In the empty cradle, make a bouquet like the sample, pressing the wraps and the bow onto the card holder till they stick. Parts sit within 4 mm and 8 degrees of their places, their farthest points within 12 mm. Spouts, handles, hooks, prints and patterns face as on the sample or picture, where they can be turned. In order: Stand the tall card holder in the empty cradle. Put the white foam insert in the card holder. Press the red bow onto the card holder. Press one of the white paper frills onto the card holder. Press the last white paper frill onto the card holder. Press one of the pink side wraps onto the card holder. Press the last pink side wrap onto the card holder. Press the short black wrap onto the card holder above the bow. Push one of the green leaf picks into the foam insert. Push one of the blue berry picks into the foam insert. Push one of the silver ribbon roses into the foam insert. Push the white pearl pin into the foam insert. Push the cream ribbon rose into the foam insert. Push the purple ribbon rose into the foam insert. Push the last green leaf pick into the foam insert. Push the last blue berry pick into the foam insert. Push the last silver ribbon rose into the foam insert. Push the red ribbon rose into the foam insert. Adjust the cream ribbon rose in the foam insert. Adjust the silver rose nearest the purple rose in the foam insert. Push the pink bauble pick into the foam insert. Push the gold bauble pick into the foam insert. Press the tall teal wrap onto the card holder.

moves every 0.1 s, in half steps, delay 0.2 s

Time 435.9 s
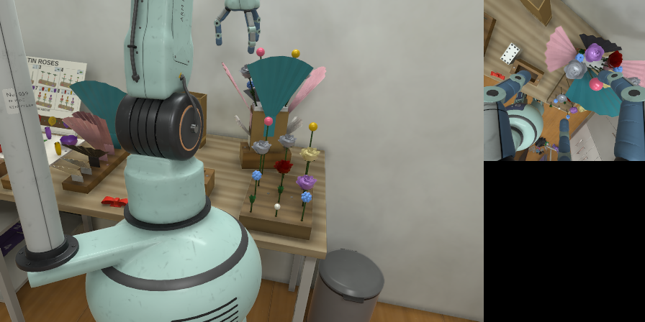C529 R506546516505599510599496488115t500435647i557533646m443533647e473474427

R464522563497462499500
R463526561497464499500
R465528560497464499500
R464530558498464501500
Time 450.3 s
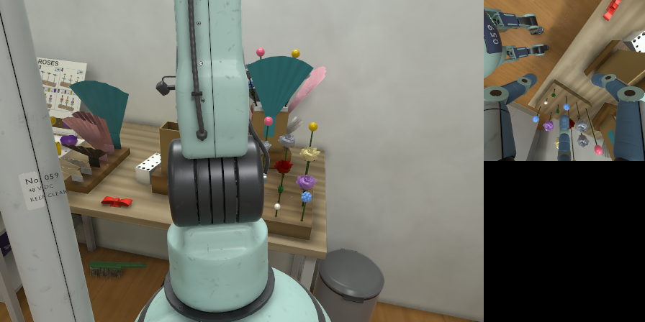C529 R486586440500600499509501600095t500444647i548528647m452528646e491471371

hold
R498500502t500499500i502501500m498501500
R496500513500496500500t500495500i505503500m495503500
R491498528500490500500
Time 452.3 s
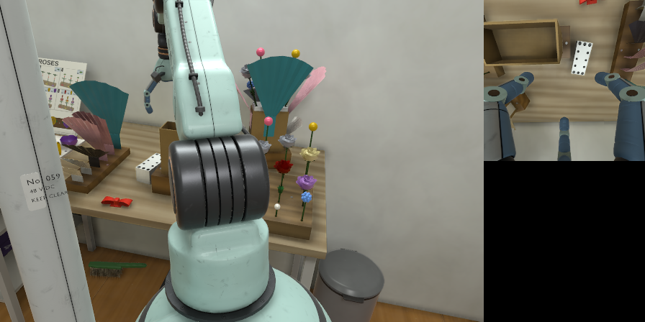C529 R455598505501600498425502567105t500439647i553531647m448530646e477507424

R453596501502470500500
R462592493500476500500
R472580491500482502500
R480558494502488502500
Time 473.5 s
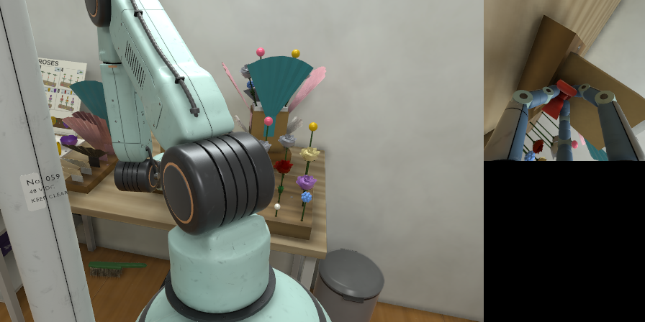C529 R466628469519546587510411545019t500483646i515509646m484510646e453513417

R501502506
R500500502
Ri501500500
hold
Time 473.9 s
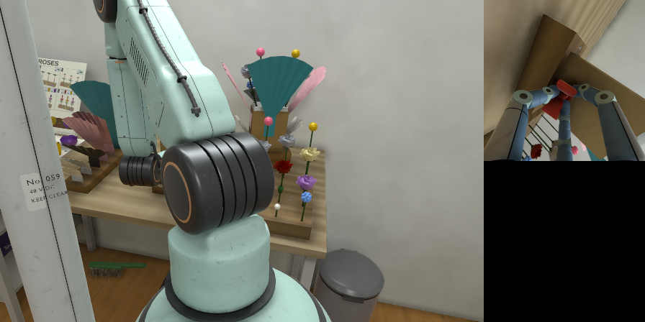C529 R467629470517549586510413547019t500483646i515509646m484510646e455511418

hold
R500500500504500499500t500501500i500500501
R500498500508500498500t500499500i501501500m499501500
R500496500512500498500t500496500i503502500m497502500
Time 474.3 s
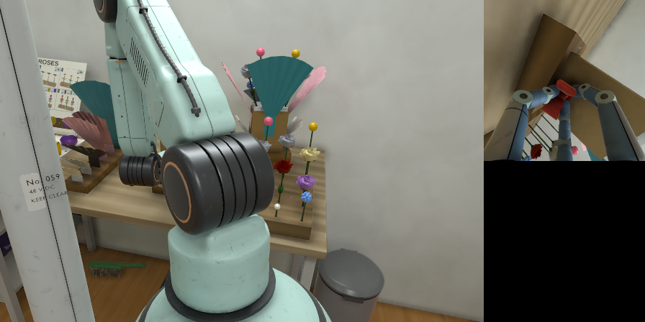C529 R467629470517548586510413547019t500483646i515509646m485509646e455511418

R500496500516500497500t500494500i505503500m495503500
R500498498518500496500t500493500i506503501m495503501
R498496498522500496500i506503501m495502501
R498498498525500495500m498501501
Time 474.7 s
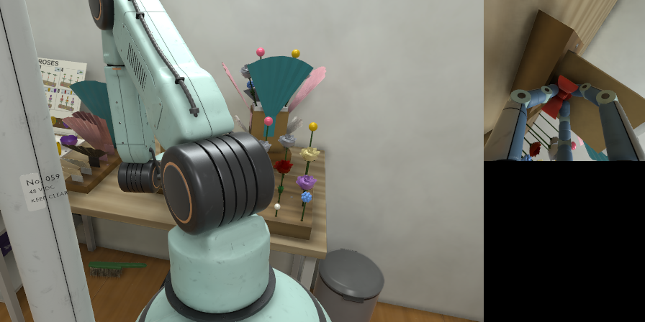C529 R467628470518541589509409540025t500479647i517510646m482511646e452516419

R500502498529500494500i502501500m499500500
R500506498529500494500
R500506498525500495500
R500504498520500496500
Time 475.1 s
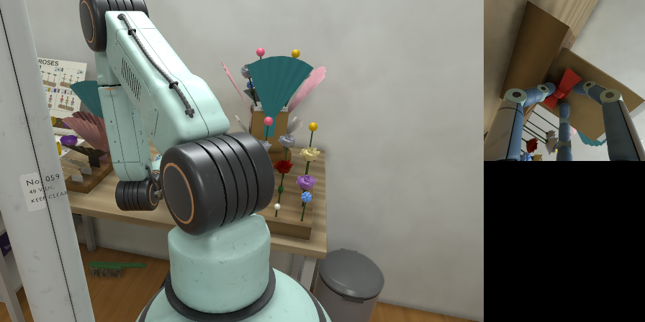C529 R467627470519523595505403523034t500475647i522513647m478513647e447527422

R500502498512500498500
hold
hold
hold
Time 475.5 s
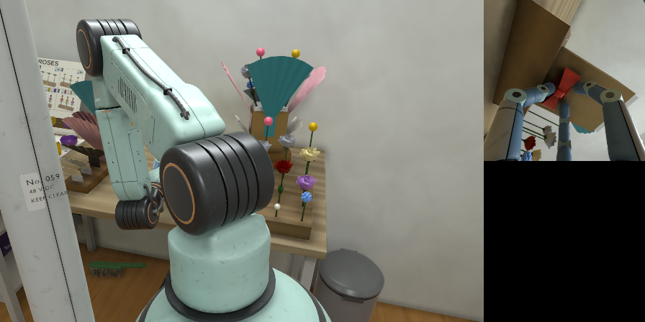C529 R467628470520509598502400509034t500474647i522513647m479512646e443537424

hold
hold
R500500500504500499500t500505500i496498500m504498500
hold
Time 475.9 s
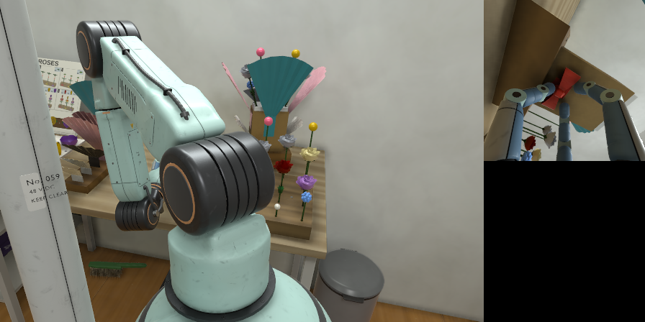C529 R466628470520508598502400508034t500474647i522513647m479512646e443537424

R500502500502500500500t500505500i496498500m504498500
Rt500501500m501499500
R502502498498500500500t500501500m501499500
Rt500502500i498499500m502499500
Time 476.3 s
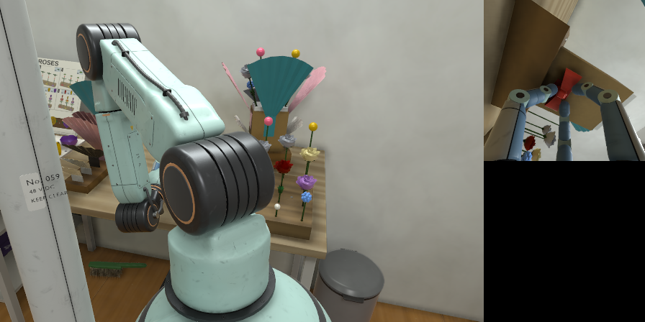C529 R466627470520506598502400506027t500479647i519511647m482511646e443539424

R500502500498500500500t500501500m501499500
R500504500498500500500t500501500
R500502500498500500500t500501499i498499499m501499499
R500502500498500500500
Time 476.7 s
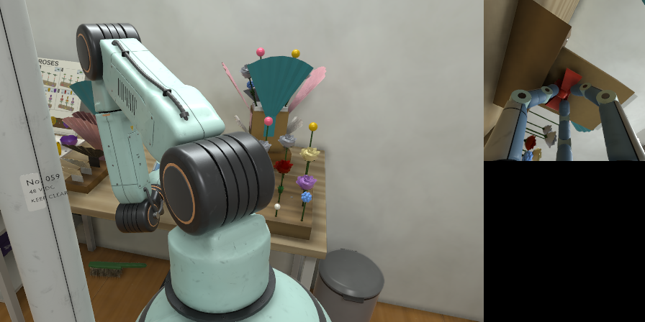C529 R467628470520507598502400507022t500481647i517510647m483510646e443539424

R500500500498500500500
Rt500501500
hold
hold
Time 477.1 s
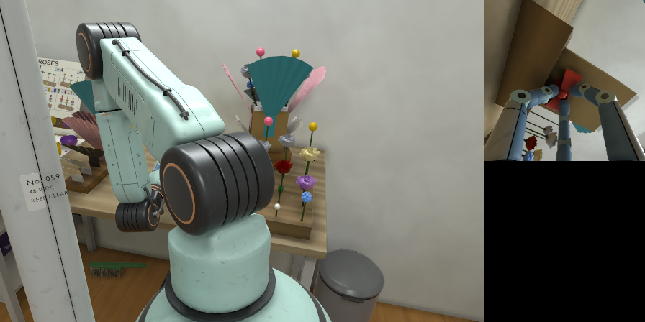C529 R467628470520509598502400509020t500481646i516509646m484509646e443538424

R500500502498500500500
R501500504
R501500506
R501500506
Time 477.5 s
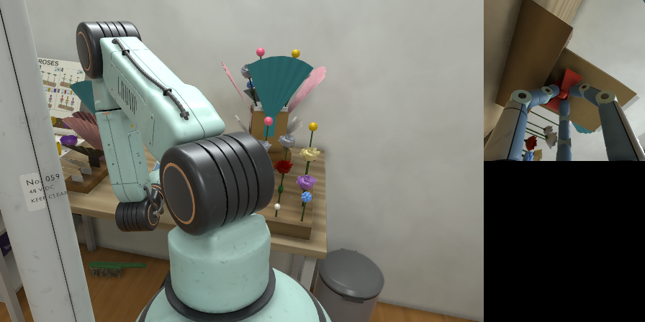C529 R467628470520509598503400509020t500482646i516509646m484509646e443538424

R501500506m500500501
R501500506
R501500506
R501500506
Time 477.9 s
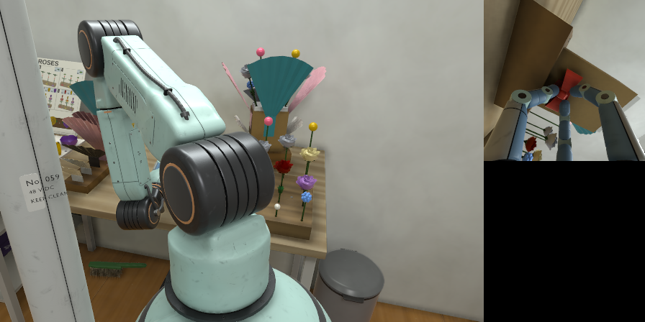C529 R467628470520510598503400510020t500481646i515510646m485509645e444537424

hold
hold
hold
hold
